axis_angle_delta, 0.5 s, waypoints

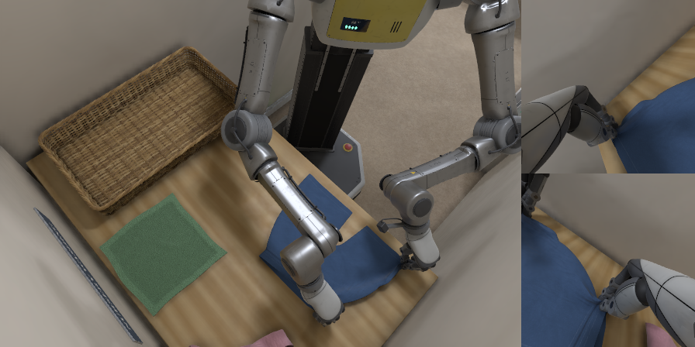R 764 -91 26, 1 1 -100, 76 66 2, 0, tips 17 43 135, 26 55 136, 9 57 136, -11 52 132. L 643 149 35, 0 1 -100, -82 -58 -1, 0, tips 17 -42 135, 26 -53 135, 4 -51 136, -11 -51 131. Base. Camera 926 -310 1089, -46 4 -89, -2 100 6

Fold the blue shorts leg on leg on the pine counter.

right position: -0.6 -0.6 2.3; rotation: 0.66 -0.75 -0.01 2.7; thumb: 0.5 3.9 -2.1; index: -0.8 -2.4 -1.3; middle: -0.4 -1.4 -0.7; ring: 0.0 0.0 0.0
left position: -1.0 -1.0 4.4; rotation: 0.11 -0.09 -0.99 6.2; thumb: 0.5 -3.9 -2.1; index: -0.7 2.2 -1.1; middle: 0.2 1.1 -0.6; ring: 0.0 -0.1 0.0
